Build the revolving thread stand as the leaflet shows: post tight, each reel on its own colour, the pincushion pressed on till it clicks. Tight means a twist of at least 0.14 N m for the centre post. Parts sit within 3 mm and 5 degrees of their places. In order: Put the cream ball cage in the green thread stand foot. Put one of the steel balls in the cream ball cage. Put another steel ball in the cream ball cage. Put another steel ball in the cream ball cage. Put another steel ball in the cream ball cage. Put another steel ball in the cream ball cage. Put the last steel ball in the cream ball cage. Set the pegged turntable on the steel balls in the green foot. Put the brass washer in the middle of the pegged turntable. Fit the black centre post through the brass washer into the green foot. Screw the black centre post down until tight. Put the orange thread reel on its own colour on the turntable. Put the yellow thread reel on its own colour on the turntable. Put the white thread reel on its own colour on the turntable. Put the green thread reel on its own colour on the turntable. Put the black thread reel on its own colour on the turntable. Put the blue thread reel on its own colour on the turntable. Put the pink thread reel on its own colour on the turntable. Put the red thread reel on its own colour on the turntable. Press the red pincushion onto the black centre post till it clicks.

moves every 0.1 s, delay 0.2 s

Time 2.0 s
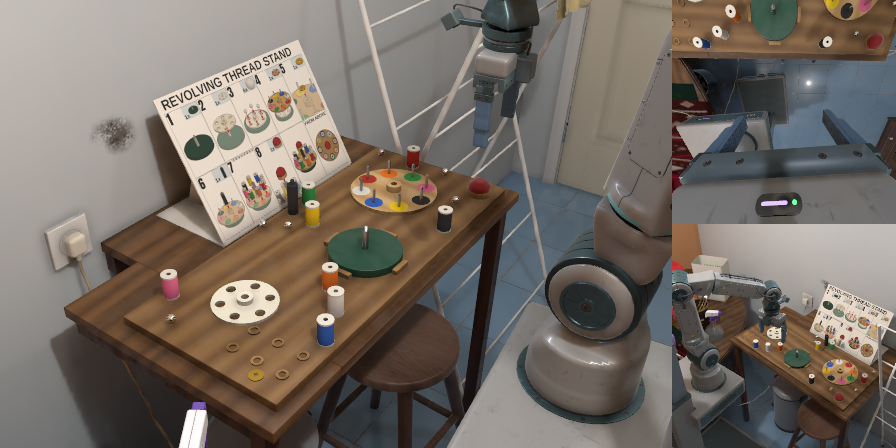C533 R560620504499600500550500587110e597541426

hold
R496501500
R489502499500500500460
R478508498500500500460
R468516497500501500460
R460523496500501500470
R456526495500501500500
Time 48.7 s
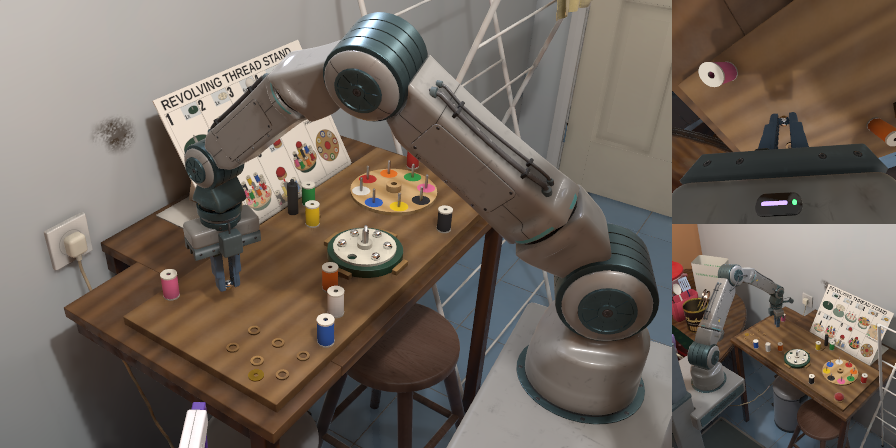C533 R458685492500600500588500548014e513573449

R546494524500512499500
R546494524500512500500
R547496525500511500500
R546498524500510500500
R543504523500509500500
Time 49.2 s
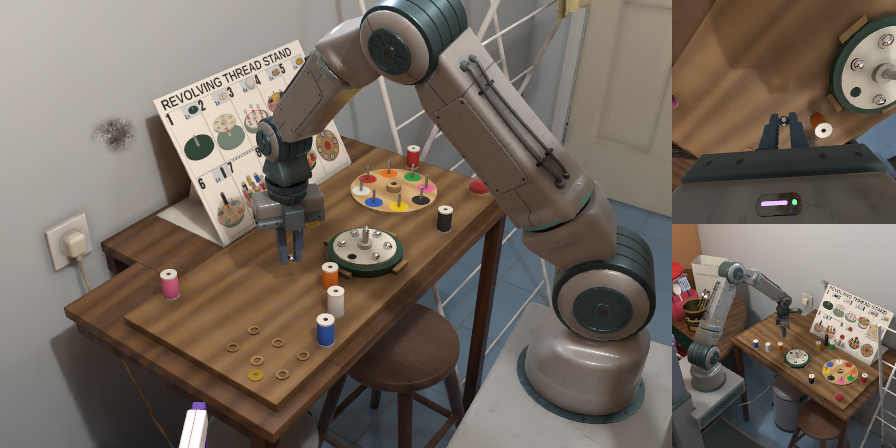C533 R483681506500600500596500527014e524564454

R539509520500508499500
R529513515500506499500
R518515509500504500500
R509515505
R504511502
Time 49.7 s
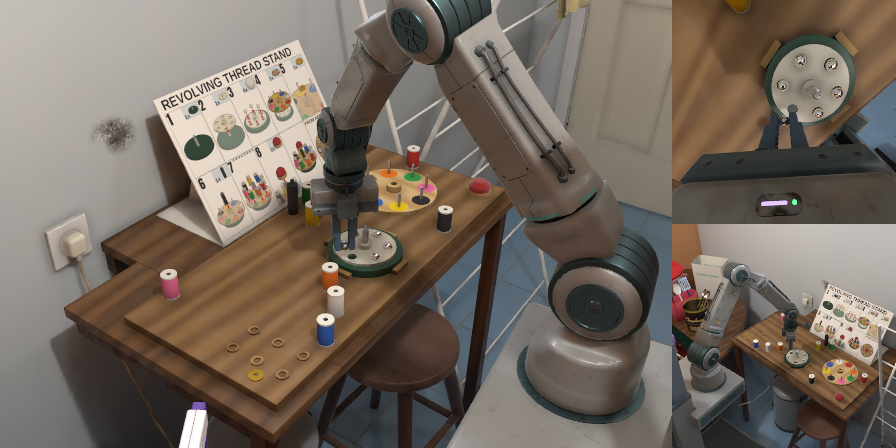C533 R504684518500600500599500512014e530563462

R501506501
hold
hold
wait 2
R500500500500501500510
hold
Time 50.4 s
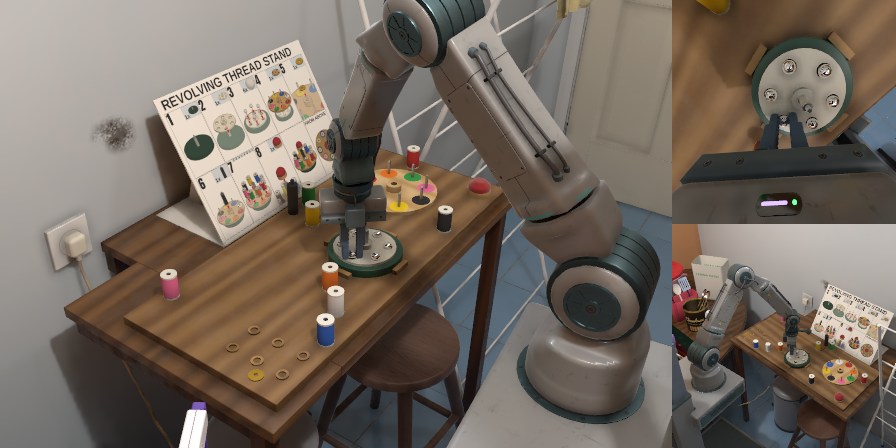C533 R507689519500600500599500510014e529565465

hold
hold
R500495500
R500486500
R501475504500499500500
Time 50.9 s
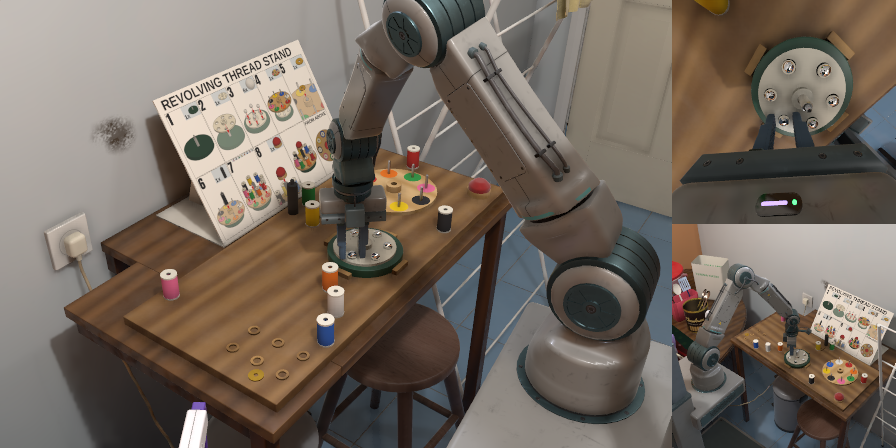C533 R507689519500600500600500509024e529565465

R504465510500497500500
R508464521500495500522
R513471533500494500500
R515482542499492500500
R517493547499491500500
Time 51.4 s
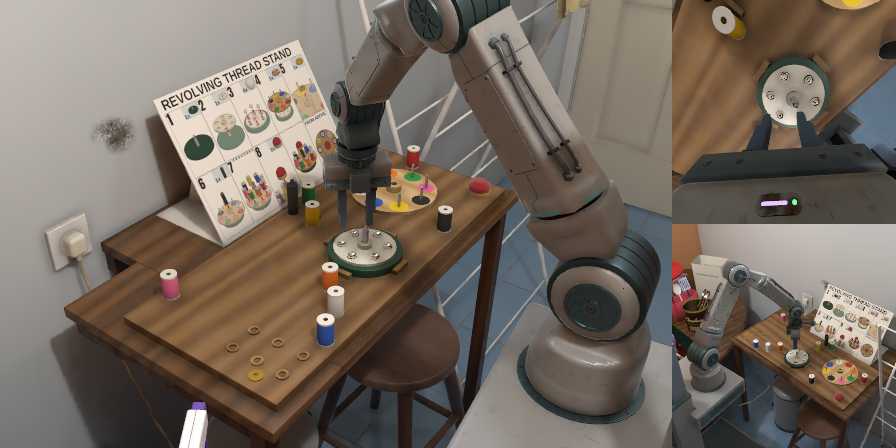C533 R508675524500600500599500514036e535559462

R518501549500491500500
R518507550500491500500
R518509549500491500500
R518510549500491500500e502526534
R517510548501491500500
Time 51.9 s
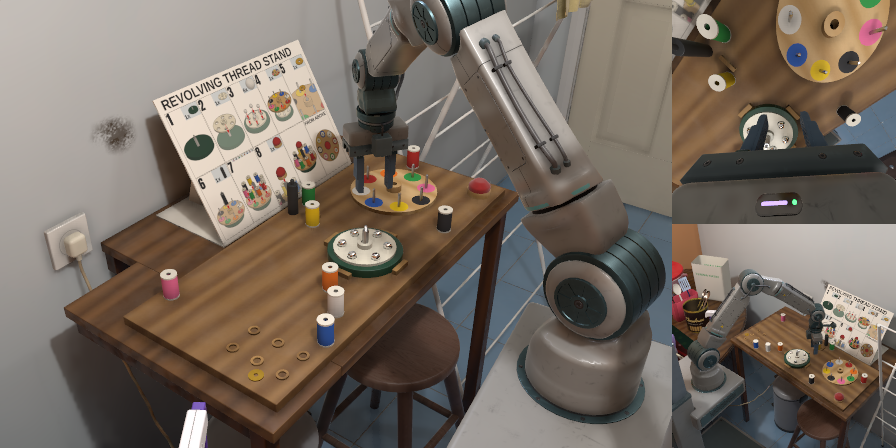C533 R518672552500600499595500531046e538566478

R517512548501491500500
R517512545500493500500
R515513539500495500500
R510512529501496500500
R506511517
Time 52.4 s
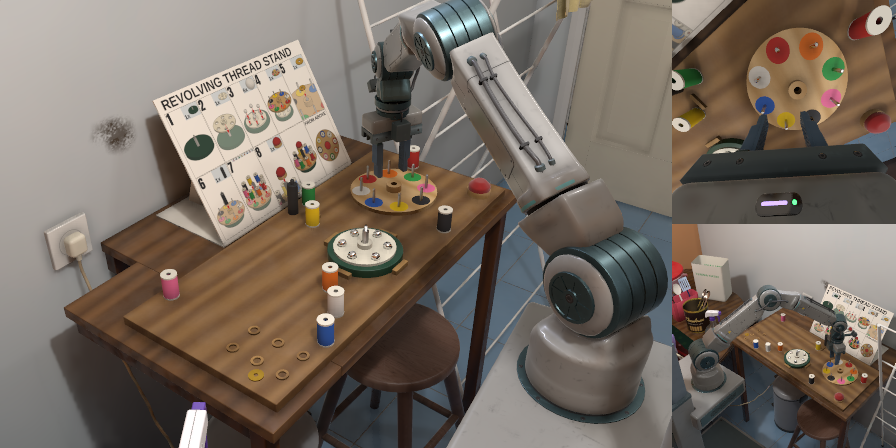C533 R528678577500600499589500545046e541582497

R503507508
R501503503
hold
R500500500500499500500
hold
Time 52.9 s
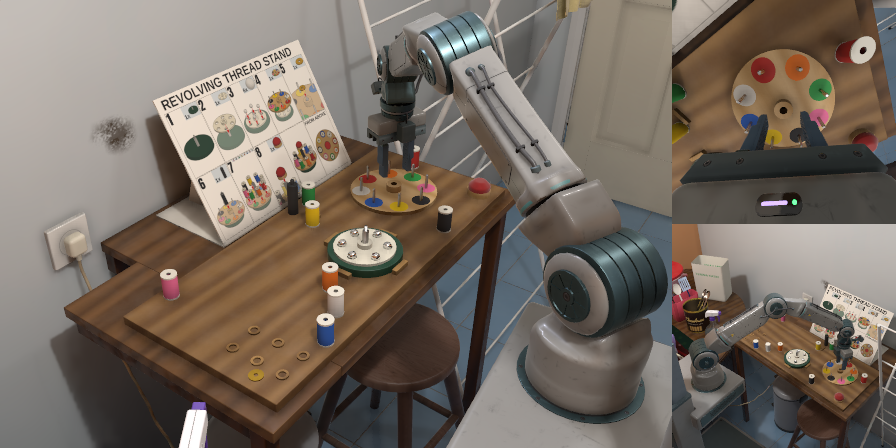C533 R530682584500600500588500548046e544590504

hold
R499507500
R499514500
R499518501
R500518500
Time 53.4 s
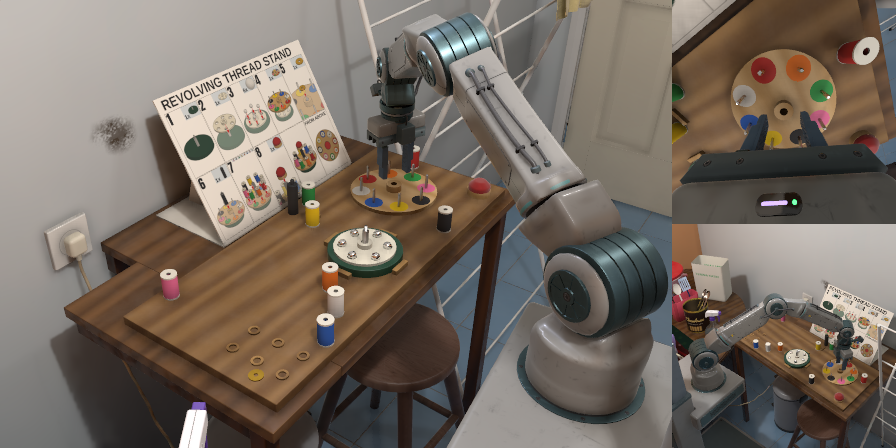C533 R530684584500600500587500549046e544591504

R500515500
R500511500
hold
R500501499
R500500499500500500460
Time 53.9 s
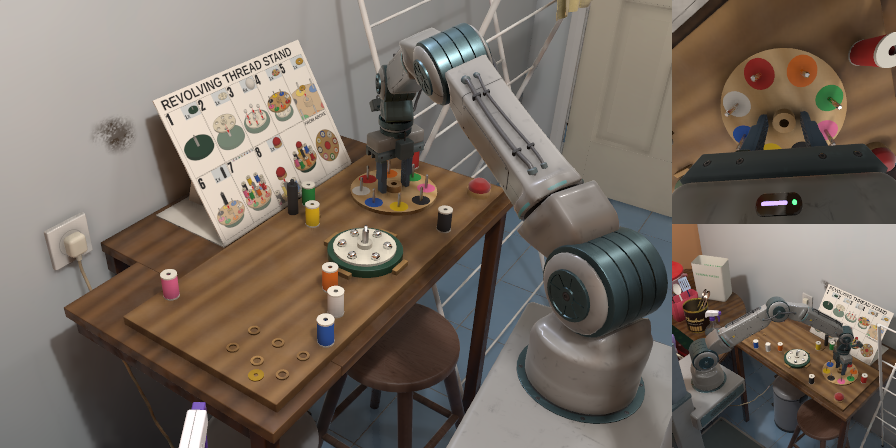C533 R530692584500600500587500549046e543595506

R500500500500500500460
R500500500500500500466
hold
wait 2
R499491498
R498482494
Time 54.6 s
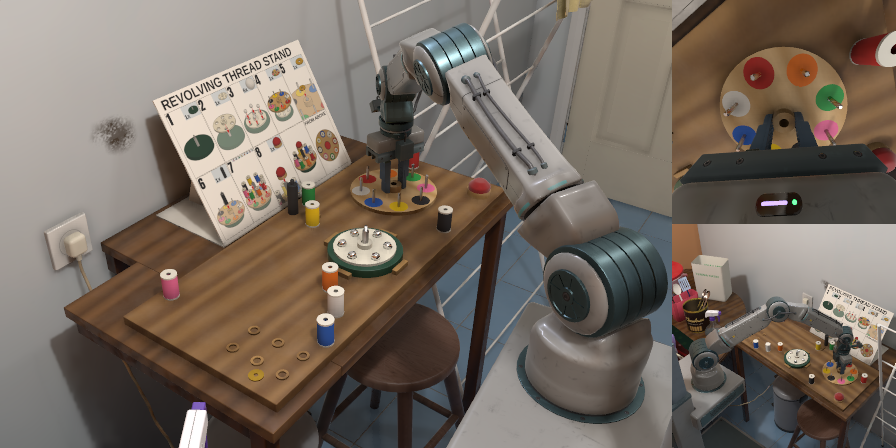C533 R530692584500600500587500549029e543595506

R495474483
R492471471500499500500
R488471462500498500500
R487475457500497500500
R486480455499497500500
